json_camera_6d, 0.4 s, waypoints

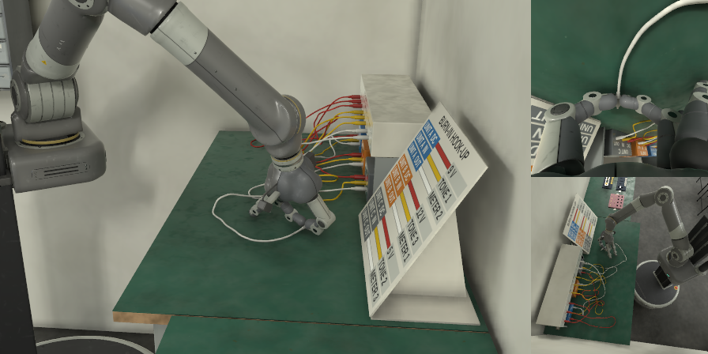R 85 101 1301, 23 74 63, -73 -30 62, 3, tips 0 -16 158, 30 122 160, 0 10 159, -30 116 164. Base. Camera 560, 0 -94 -35
{"arm": {"position": [0.085, 0.101, 1.301], "rotation": [-0.647, 0.601, -0.470, -0.728, -0.302, 0.616], "gripper": 0.003, "thumb": [0.000, -0.016, 0.158], "index": [0.030, 0.122, 0.160], "middle": [0.000, 0.010, 0.159], "ring": [-0.030, 0.116, 0.164]}, "base": [0.000, 0.000, 0.000]}

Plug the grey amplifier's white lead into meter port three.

{"arm": {"position": [0.077, 0.088, 1.289], "rotation": [-0.647, 0.601, -0.469, -0.727, -0.303, 0.616], "gripper": 0.000, "thumb": [0.000, -0.010, 0.155], "index": [0.030, 0.114, 0.166], "middle": [0.000, 0.002, 0.156], "ring": [-0.030, 0.113, 0.166]}, "base": [0.000, 0.000, 0.000]}
